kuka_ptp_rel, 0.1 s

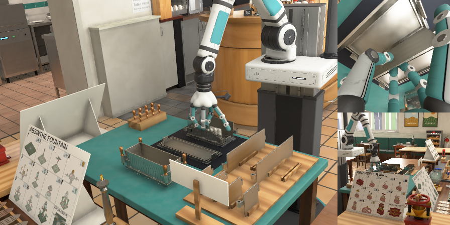R joints 21 25 130 3 20 -19, 449 -146 914, 9 -2 -100, 99 -9 9, 14, tips 0 -15 146, 98 -32 140, 10 12 147, -9 12 147, -103 -34 138. Torso joints 745. Base. Camera 1520 599 1497, -70 -61 -37, -62 78 -9

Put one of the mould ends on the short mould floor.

PTP_REL {A1 -0.02, A2 -1.16, A3 0.19, A4 -0.12, A5 0.95, A6 0.15}
GRIP(18.0)
SET_thumb({thumb_x 0.0, thumb_y -1.9, thumb_z 0.8})
SET_index({index_x 1.9, index_y -0.7, index_z -1.3})
SET_middle({middle_x 1.2, middle_y 1.9, middle_z 0.0})
SET_ring({ring_x -1.2, ring_y 2.3, ring_z 0.0})
